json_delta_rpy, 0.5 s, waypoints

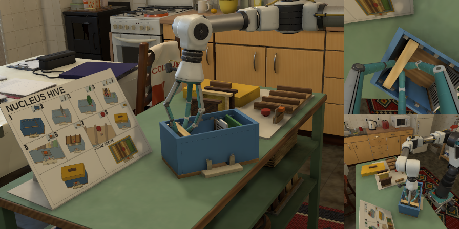R 648 126 117, 10 16 -98, -65 -73 -18, 18, tips 0 -22 201, 10 7 198, -10 7 199. Base. Camera 31 1272 631, 47 -82 -34, -88 -48 -5

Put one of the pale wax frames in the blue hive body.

{"arm": {"position": {"x": 0.3, "y": -0.4, "z": -1.2}, "thumb": {"thumb_x": 0.0, "thumb_y": 11.9, "thumb_z": -4.7}, "index": {"index_x": 12.6, "index_y": 1.2, "index_z": 4.1}, "middle": {"middle_x": -10.9, "middle_y": 1.6, "middle_z": 1.9}}, "base": {"forward": 0.1, "left": 0.1, "turn_left": 0.0}}
